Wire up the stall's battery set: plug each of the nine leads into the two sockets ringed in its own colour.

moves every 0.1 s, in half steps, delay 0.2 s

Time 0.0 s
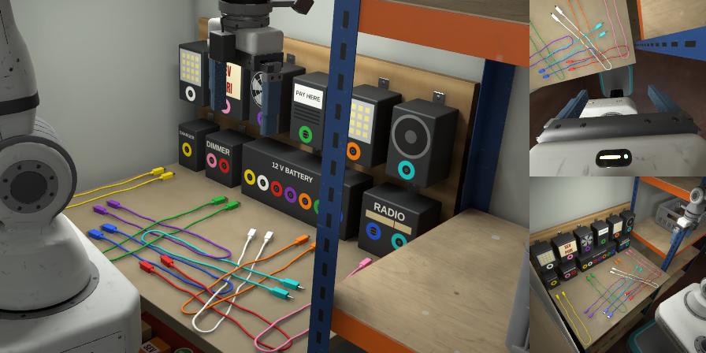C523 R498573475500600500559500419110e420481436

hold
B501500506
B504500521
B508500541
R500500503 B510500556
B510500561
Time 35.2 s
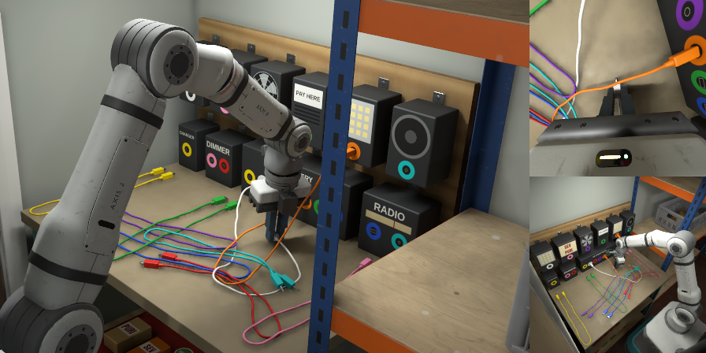C523 R514661554494599513591500541012e467556486

R503464492
R500476500
hold
hold
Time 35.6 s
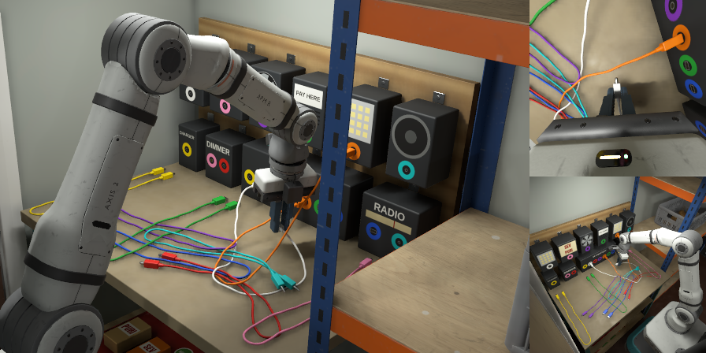C523 R516654551494599513591500541012e465553481

hold
R488472503
R472442501
R445416483
R423414469
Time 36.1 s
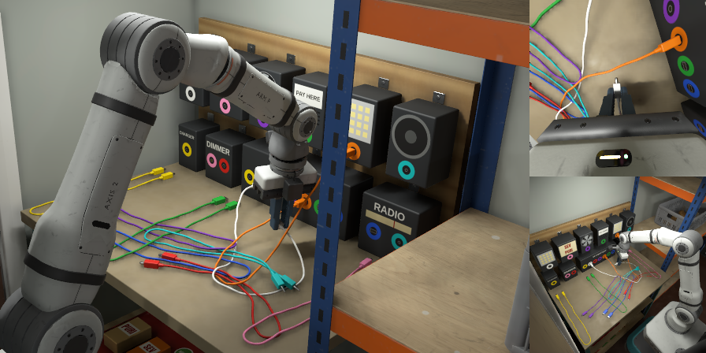C523 R515652551494599513591500541012e464553480

R400428492500498500500
R386450532499496502500
R385474569499494502500
R389486587
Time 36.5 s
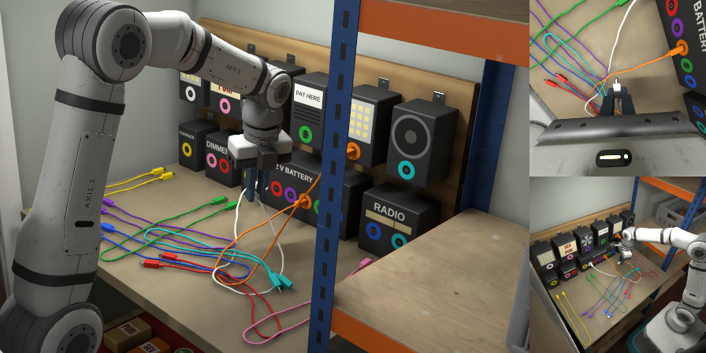C523 R500635548495599513591499541012e451546470

R394496598500496500500
R397504603500494500500
R402514604502492501500
R407526603502488501500
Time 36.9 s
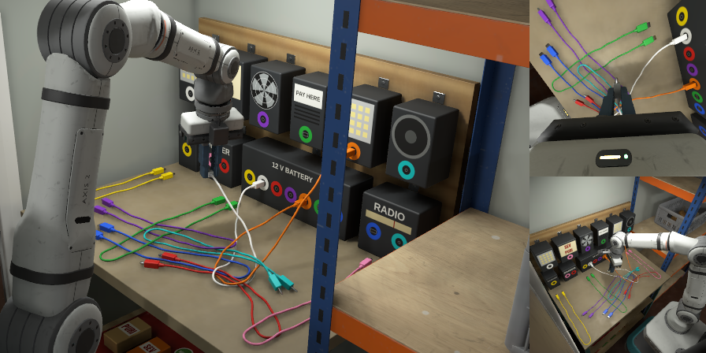C523 R477631564495599512590499544012e446547474

R428556591500482503500
R452586577500476503500
R472598557502478501500
R476590542503484500500
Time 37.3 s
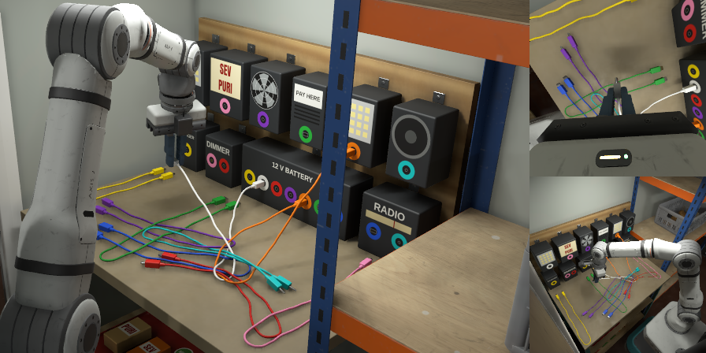C523 R459637584494599511586500552012e444552490

R473576530
R472564524500498500500
R478554519
R487542510500500500513
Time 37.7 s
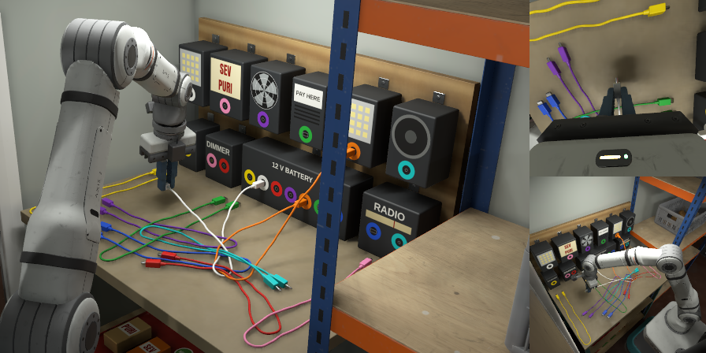C523 R453655593492599511579500561012e444560502

R496524502
R500508500
R500500500
hold
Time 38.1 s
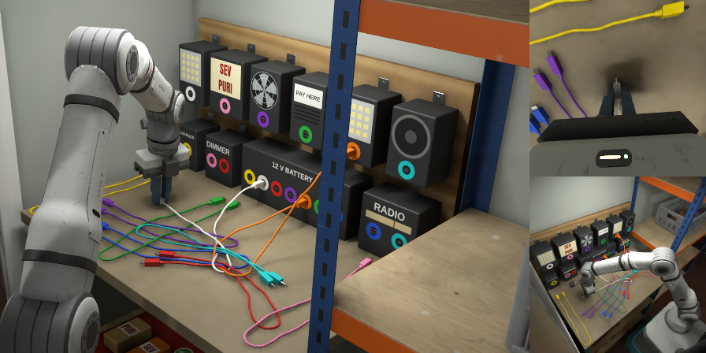C523 R450664595492599511579500561017e443563507

hold
R503474500502502501500
R507450500502508501500
R526444499508526503500
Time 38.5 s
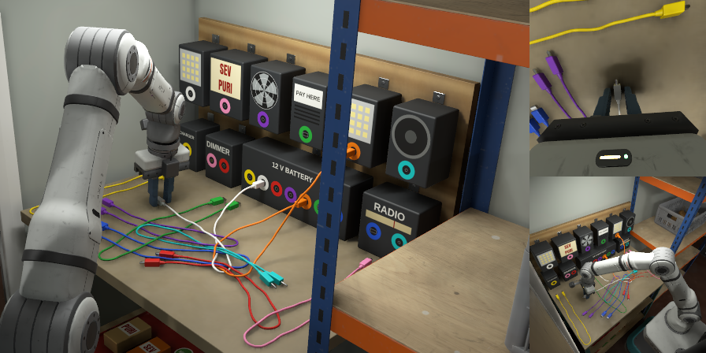C523 R450664595492599511579500561025e443563507

R544458498511548506500
R558470496514560508500
R561474499518564506500
R564478498518564503500
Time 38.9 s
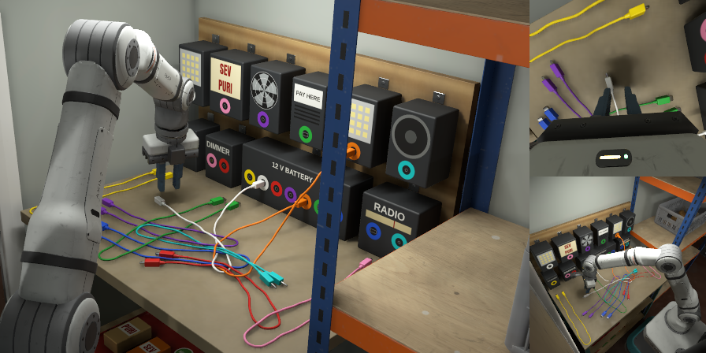C523 R457654595492598518591500541025e445559502

R564476498519564502503
R564478498518564499500
R565478497517564498500
R566480495516564495500
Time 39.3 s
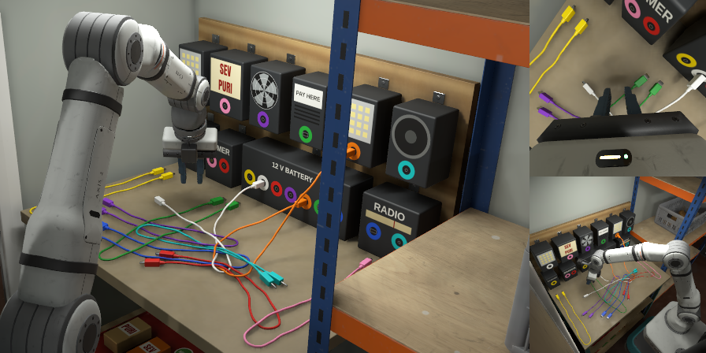C523 R470649595501594533600500497025e447555495

R568488493518564493500
R565506494516562492500
R559526495514556491500
R540542497508538493500
